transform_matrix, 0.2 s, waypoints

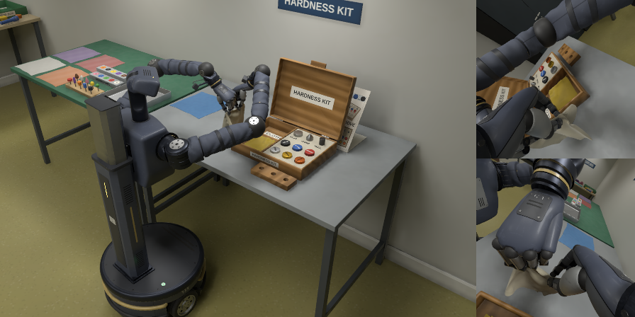R 525 -115 157, -21 -1 -98, -7 100 0, 0, tips 16 36 125, 17 51 125, 6 45 63, -10 43 56, -22 42 51. L 453 -119 158, 20 1 -98, -6 100 0, 0, tips 15 -39 123, 17 -54 124, 7 -45 63, -11 -43 56, -22 -41 51. Base. Camera -859 -1468 1123, 60 59 -55, 69 -72 -1
right matrix: -0.976 -0.066 -0.207 0.525 -0.065 0.998 -0.014 -0.115 0.207 -0.001 -0.978 0.157; gripper: 0.000; thumb: 0.016 0.036 0.125; index: 0.017 0.051 0.125; middle: 0.006 0.045 0.063; ring: -0.010 0.043 0.056; little: -0.022 0.042 0.051
left matrix: -0.977 -0.065 0.203 0.453 -0.064 0.998 0.012 -0.119 -0.204 -0.001 -0.979 0.158; gripper: 0.000; thumb: 0.015 -0.039 0.123; index: 0.017 -0.054 0.124; middle: 0.007 -0.045 0.063; ring: -0.011 -0.043 0.056; little: -0.022 -0.041 0.051
base: 0.000 0.000 0.000

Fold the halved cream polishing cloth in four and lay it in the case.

right matrix: -0.976 -0.066 -0.206 0.526 -0.065 0.998 -0.014 -0.126 0.207 0.000 -0.978 0.150; thumb: 0.018 0.061 0.115; index: 0.022 0.028 0.115; ring: -0.010 0.044 0.056; little: -0.021 0.041 0.052
left matrix: -0.977 -0.065 0.203 0.453 -0.064 0.998 0.012 -0.131 -0.203 -0.001 -0.979 0.151; thumb: 0.018 -0.057 0.116; index: 0.019 -0.039 0.118; ring: -0.011 -0.043 0.055
